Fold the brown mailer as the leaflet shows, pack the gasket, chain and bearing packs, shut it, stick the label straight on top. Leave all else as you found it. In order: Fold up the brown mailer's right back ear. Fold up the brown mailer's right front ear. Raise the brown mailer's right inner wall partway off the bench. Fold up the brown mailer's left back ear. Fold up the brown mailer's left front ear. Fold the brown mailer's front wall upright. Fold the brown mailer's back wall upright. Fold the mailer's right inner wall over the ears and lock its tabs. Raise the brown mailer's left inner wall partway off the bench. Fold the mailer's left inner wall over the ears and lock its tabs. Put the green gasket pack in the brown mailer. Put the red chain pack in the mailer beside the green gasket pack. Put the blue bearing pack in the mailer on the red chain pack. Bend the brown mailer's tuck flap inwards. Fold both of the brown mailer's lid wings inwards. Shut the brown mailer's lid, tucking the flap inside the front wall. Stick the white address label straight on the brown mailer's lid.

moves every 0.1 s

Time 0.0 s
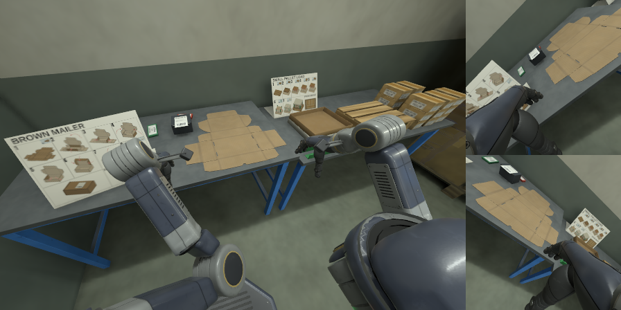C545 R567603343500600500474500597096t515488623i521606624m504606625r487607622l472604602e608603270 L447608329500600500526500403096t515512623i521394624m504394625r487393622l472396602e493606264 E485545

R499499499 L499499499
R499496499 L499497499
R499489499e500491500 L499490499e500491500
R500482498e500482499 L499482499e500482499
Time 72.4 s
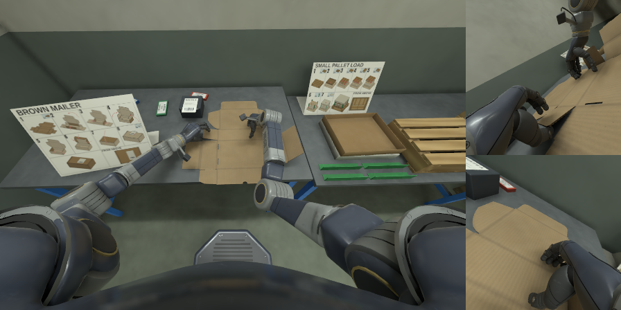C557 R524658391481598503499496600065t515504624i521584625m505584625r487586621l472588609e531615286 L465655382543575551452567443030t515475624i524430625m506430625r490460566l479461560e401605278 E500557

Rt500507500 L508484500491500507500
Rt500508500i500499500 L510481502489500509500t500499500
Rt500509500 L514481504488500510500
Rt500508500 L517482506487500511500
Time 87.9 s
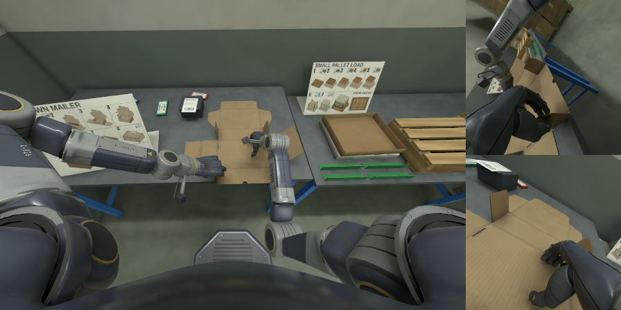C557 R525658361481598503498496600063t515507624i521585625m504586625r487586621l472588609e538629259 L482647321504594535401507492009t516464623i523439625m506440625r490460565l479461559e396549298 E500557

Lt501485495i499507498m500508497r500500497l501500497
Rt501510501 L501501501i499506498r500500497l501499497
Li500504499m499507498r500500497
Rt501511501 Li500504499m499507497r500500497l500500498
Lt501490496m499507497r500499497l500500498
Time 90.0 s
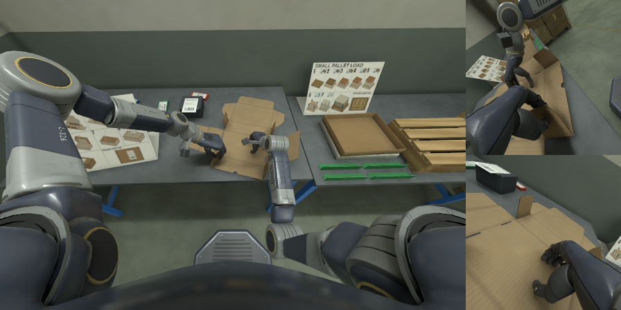C557 R525658362480598506498493600045t517525623i521585625m504585626r487586621l472588609e539630258 L482649343505600501400505492001t514458622i524443625m508441626r489457556l478458551e416543311 E500557

Rt492474501
Rt492471500 L499510509500498500500
Rt493468499m500498500
Rt493466498m500501500
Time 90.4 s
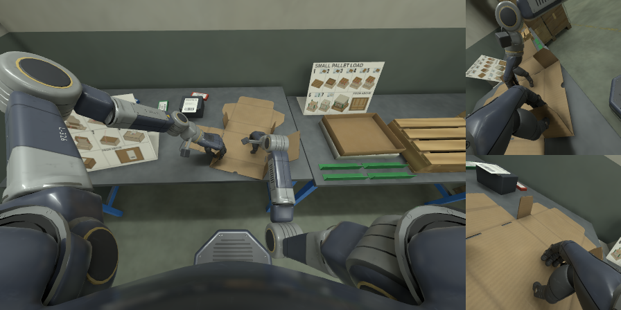C557 R525658362480598506498494600045t515522624i521585625m505580626r487586621l472588609e538629259 L483649343505600500400505492001t514458622i524442625m508441626r489457556l478458551e416543311 E500557

Rt493465497m500503500
Rt494465496m500505500
R503517495t495468496 L498505504
R503515495t496472495 L498499497e488502494
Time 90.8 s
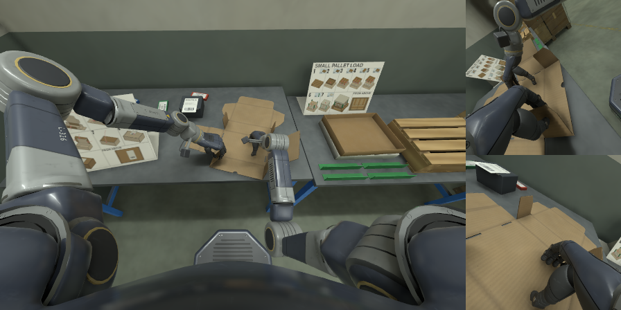C557 R525658362480598505498495600061t513508624i521585625m504584626r487586621l472588609e538629260 L482649343504600500400504491001t514458622i523442625m508441626r489457556l478458551e415542311 E500557

R503514495t496476495 L499497488504499499500
Rt497485496m499501500 L501497479510499499500
R502511493t502510502r500501501 L502496473514500500500t504486495i500503499m498511495
Rt504520504m498504502 L502497473516501500500
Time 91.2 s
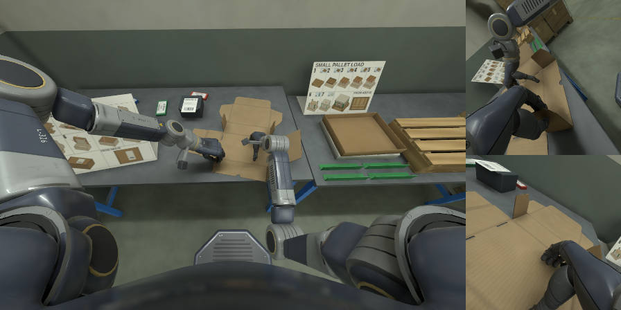C558 R525658360481598505498494600084t509485620i521585625m505582624r488585621l472588609e539630256 L481647335504599514401505491000t514457622i522446624m507442626r489457556l478458551e407541304 E500557

R501510497t506522504m498506502r500502501 L502499474516501500500
Rt507521503 L502499474516500500500
Rt506522501 L502498473517500500500
Rt506522500m499505502 L502498473516501500500
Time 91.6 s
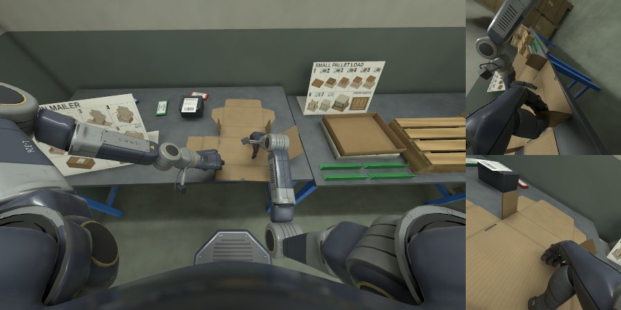C558 R525658360481598503497497600071t513498624i521585625m504584625r488586622l472588609e538629258 L481647326504592538401507493000t514457623i523445624m506443626r489457556l478458551e398548298 E500557

Rt505522499m499506502 L502498480511501500500t503485494i499505498
Rt504520499 L502498490505500500500
Rt503516499
Rt501510500m498508502
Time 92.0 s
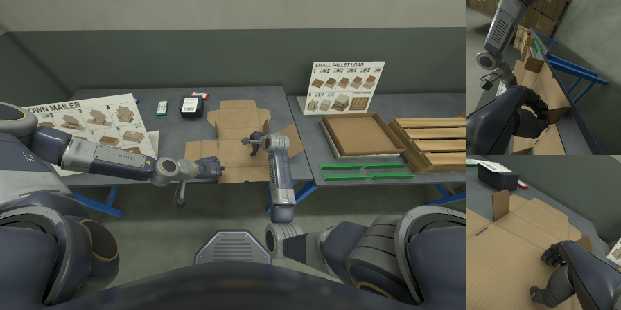C558 R525658360481598504497496600054t518514623i521585625m504582625r488586622l472588609e539630257 L482647322504588548400508494000t515457623i523444625m506444626r489457556l478458551e394553295 E500557

Rt500506500m498509502
Rt499503501m498510502
Rt499502501
Rt498500501m499510502
Rt498499501m499509502 Lt501485494i499507498m500507497
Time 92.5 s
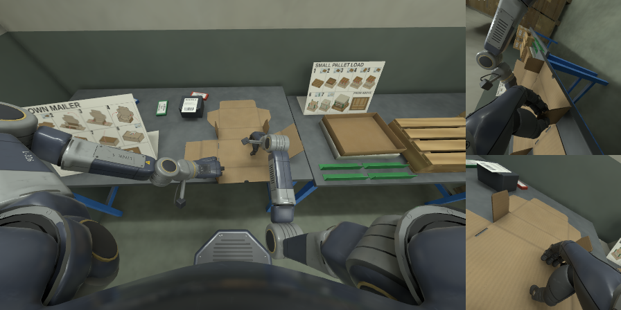C558 R525658360481598504498495600054t518516624i521585625m503585625r488586622l472588609e538630257 L481647322504588548400508494000t515457623i523444625m506444626r489457556l478458551e394553295 E500557

Rt497498501
Rt497496500m500509501
Rt496497500i500498500m500507501r500498500l500499500
R501503496499499500500t495493500i500501500m500509501r500501500l500501500
R498487495499497500500t495494500i500499500m500506501r500498500l500500501
R493480494499493500500t497489500i500505500m500510500r500504500l501501500 L501499499
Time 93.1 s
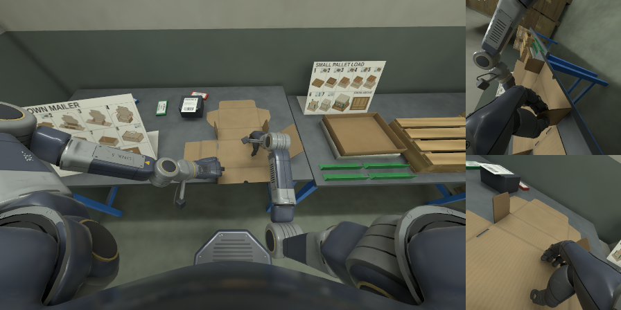C558 R524654358481598503495496600064t513509624i521585625m503593627r488586622l472588609e538629257 L482646321504588547400508494000t515457623i523444625m506444626r489457556l478458551e394553294 E500557

R488485493500490500500t501495500i500503500m501499499r500502500l500501500 Lt500485493i499507497
R485495491500488500500t502494500i500506500m501499499r500506500l500506498 L501499499
R484499491500487500500t502497500m500497499l500505498 L501500500
R484500492500487500500t501495500i500506500m500502500r500506500l500505498
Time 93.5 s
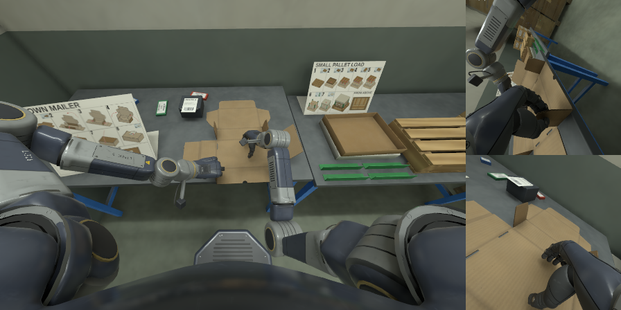C558 R517652355481598499476497597074t515502624i521591625m504592625r488592622l473593608e538629258 L482647322504588547400508494000t514457623i523445625m506444626r489457556l478458551e394553295 E500557

R484501492500487500500t500499500i500501500m500500499r500502500l500501500 L501500500
R484501491500487500500t500494500i500505500m500505500r500505500l500504498 L501500500
R484500491499487500500t500498500i500502500m500501500r500501500l500501500 L501500500
R485502492499487501500t500494500i500506500m500506500r500506500l499506497 L501499500
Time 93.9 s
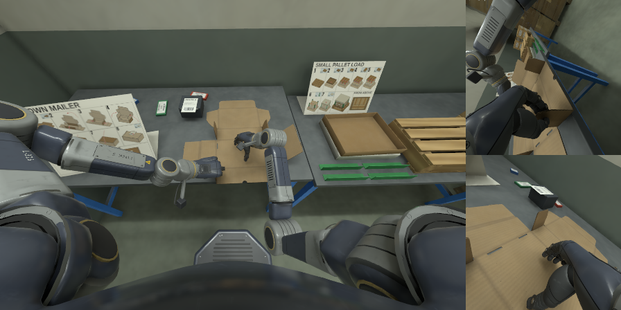C558 R510652352482598494457497590083t515498625i521596626m504595625r487596622l473595607e538629259 L482647322504588547400508494000t514457623i523445624m506444626r489457556l478458551e394553295 E500557

R486506493500488501500
R490512495500492500500l500504498 L501500500
R496518497l500501500 L501500500
R500519498500499500500
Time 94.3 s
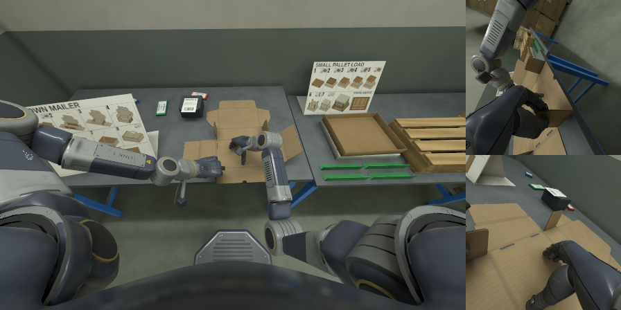C558 R506658350482598493449497586091t515493624i521600626m504599624r487600622l472601604e538629259 L482646322504588547400508494000t514457623i523445624m506444626r489457556l478458551e394553295 E500557

R501517499 L501500500
R502518498m500502501 L502500500
Rm500504501
hold
